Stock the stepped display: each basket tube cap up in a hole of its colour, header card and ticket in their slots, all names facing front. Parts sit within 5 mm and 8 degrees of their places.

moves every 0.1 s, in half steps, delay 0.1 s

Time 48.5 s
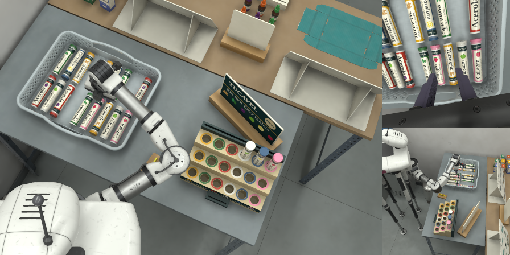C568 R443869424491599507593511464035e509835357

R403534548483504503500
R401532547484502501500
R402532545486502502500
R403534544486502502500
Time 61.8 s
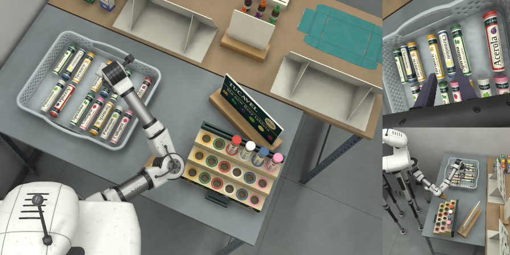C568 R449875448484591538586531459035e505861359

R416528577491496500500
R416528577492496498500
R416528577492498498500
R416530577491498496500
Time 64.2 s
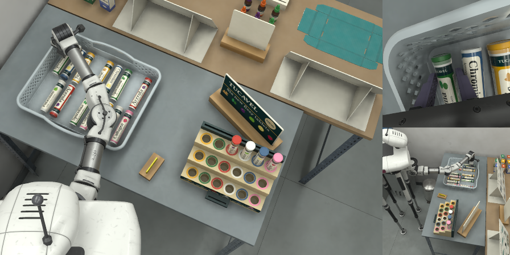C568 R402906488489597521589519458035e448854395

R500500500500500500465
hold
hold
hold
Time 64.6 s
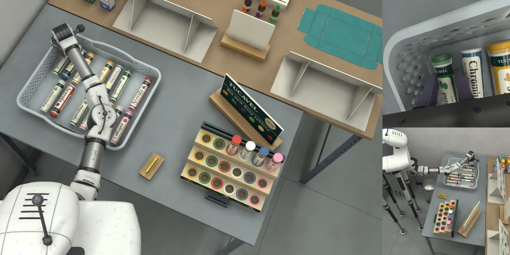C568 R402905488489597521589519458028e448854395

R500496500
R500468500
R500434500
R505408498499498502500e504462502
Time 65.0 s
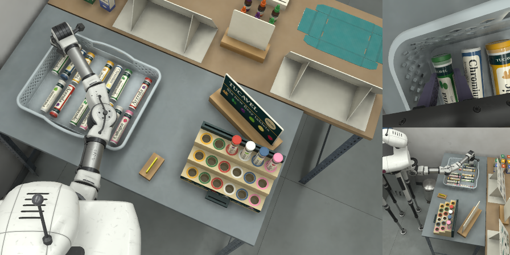C568 R402902489489597521589519458028e448854395

R512400493e508462502
R523396485498496504500e526460497
R533394478498492508500
R547402467497486512500
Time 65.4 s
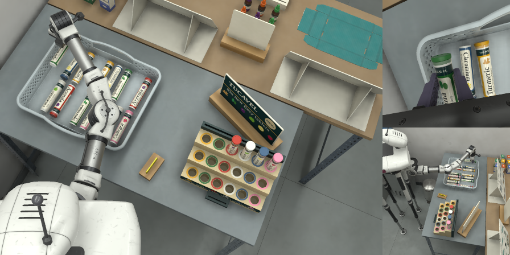C568 R405881486487597520589521460028e451845396

R557410461497484514500
R565420454503480517500
R570428448506476519500
R575436443510474521500
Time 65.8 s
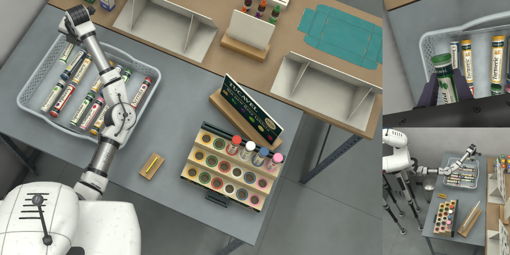C568 R417863478474595519591530471028e465841392

R576442440513474520500
R580450437516474521500
R581456435521476521500e582550442
R583462436523478522500e576556435
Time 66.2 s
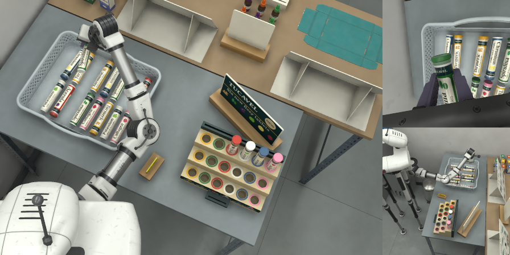C568 R432852466458588523589545492028e485845382

R584464434523478520500
R584468432526480519500
R584470432527484518500
R586476433528488516500
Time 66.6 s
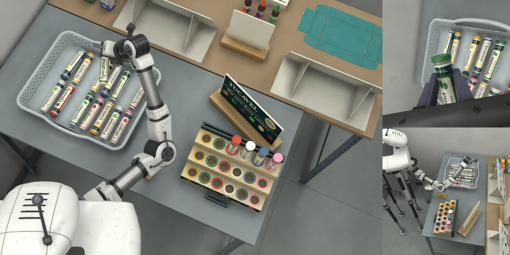C568 R449844452443576531582556513028e499856368

R586476433528490516500
R587478431527494513500
R588480430528498511500
R588482430527502509500e518554431
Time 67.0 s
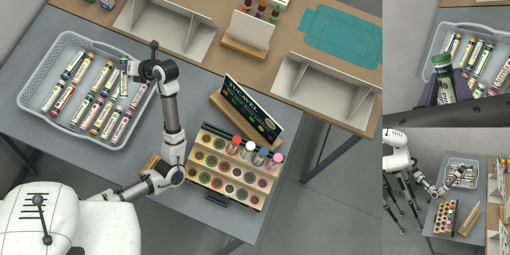C568 R467839438435563542576559529028e508866352

R588484430525504508500
R589486432524508505500
R590486430525510503500
R590486430524514501500
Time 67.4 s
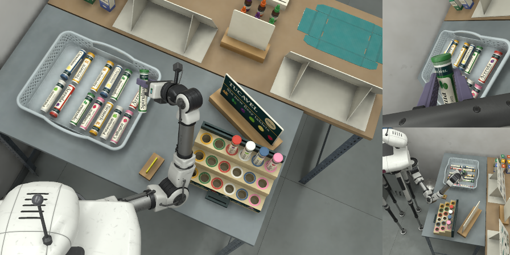C568 R485836423435551556575556536028e511877338

R592488431521518499500
R592488431520522496500
R593490430520526492500
R593490430519530489500
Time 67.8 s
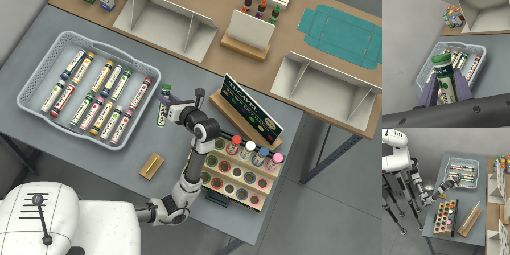C568 R503834409444542571580549534028e512883324

R593492432515532487500
R589494437512534484500
R585496441511536483500
R578498445507536481500
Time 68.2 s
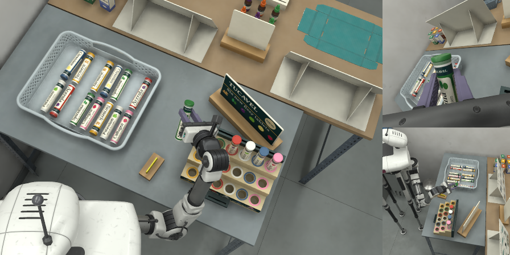C568 R522832395467539586591537518028e511887311

R575500448505534480500
R570502452503534479500
R567506455503536481500
R563510458501536480500
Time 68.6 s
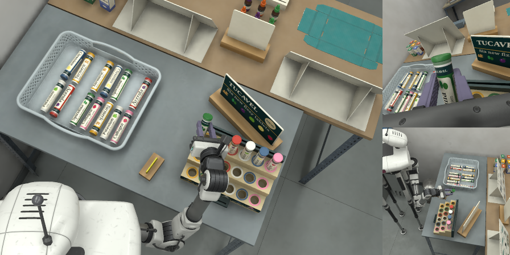C568 R537833384494538592597524496028e510890302

R562514459499534479500
R559526462497534479500
R555538465495534478500
R545540471496528480500
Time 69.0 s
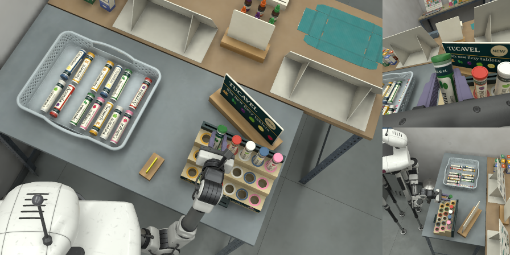C568 R549837376523538590596509472028e506894296

R534534477496522485500
R520520486497514492500
hold
hold
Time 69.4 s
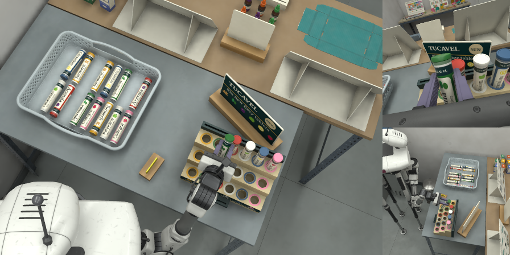C568 R555843371538537585591500459028e501901294

hold
R496498509511500496500
R493498519520500492500
R489500526529498487500
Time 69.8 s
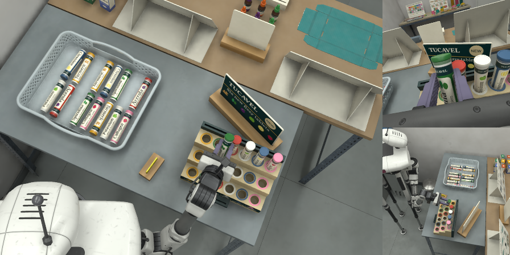C568 R555843373539533586591500459028e500902294

R490498529531498486500
R489498528532500485500
R489500530531500486500
R498510535522500491500
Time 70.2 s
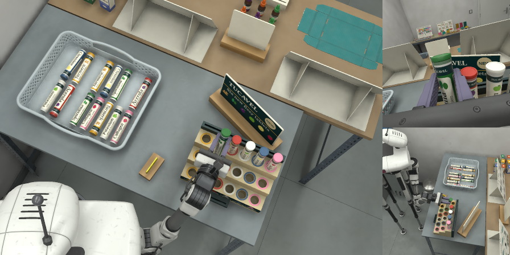C568 R553842378540511591591499460028e490912299

R508520538
R511520532
R509514522
R507506517
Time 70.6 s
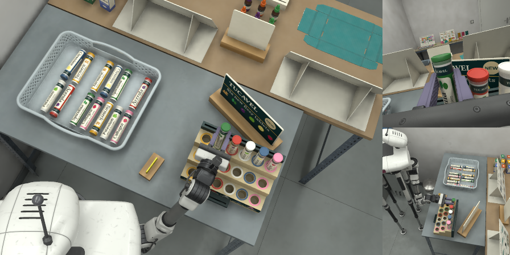C568 R554846385540503591591500460028e484916303

R506504514
hold
R502502501503500499500
R497502492508500497500
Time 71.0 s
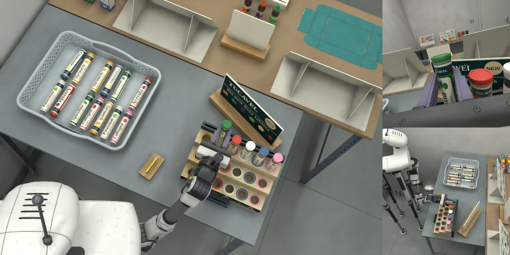C568 R555847388540503591591499460028e484916304

R495506484514500494500
R493514479518500491500
R492520480517498493500
R495526488511488496500
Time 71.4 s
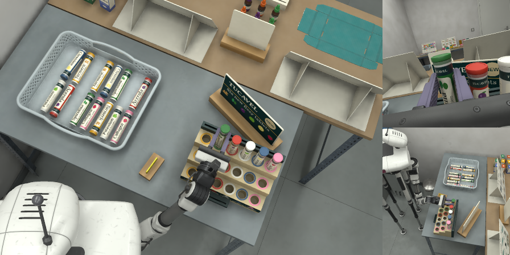C568 R554849384540492591592499460028e478920304

R497528496504476500500
R498520499500470500500
R497508501500468500500
R497506501500468500500
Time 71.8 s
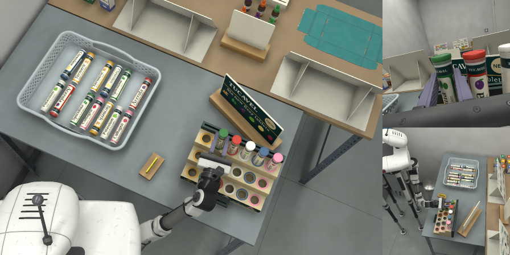C568 R553853384525489596597500475028e475921303

R498510499500470500500
R500508500500480500500
R500502500
hold
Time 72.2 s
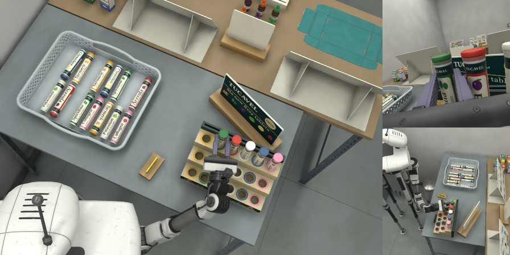C568 R553854384508488599600500492028e481918302

hold
R500502500497500501510
R500502500497500501507
hold
R500502500500500500500
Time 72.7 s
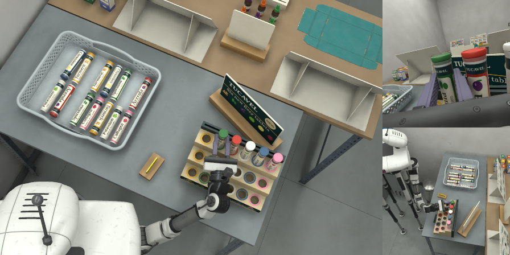C568 R553854384508489599600500492033e482918302

R500500500500506500500
R502498501500518500500
R502498501500526500500
R500498500500530500500
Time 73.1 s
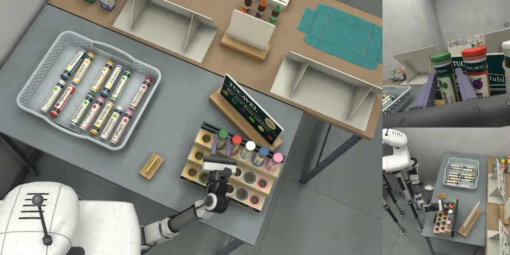C568 R553855384513489599599500487035e480919302

R501498498500524500500
hold
hold
hold
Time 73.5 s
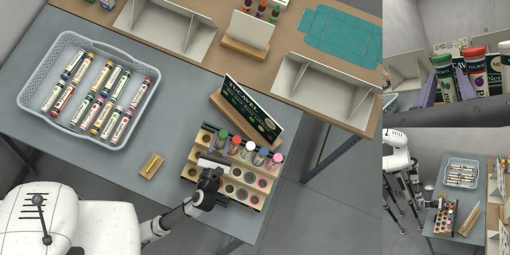C568 R553854384528489595596500472035e475922304

R500500500500500500465
hold
hold
hold
hold
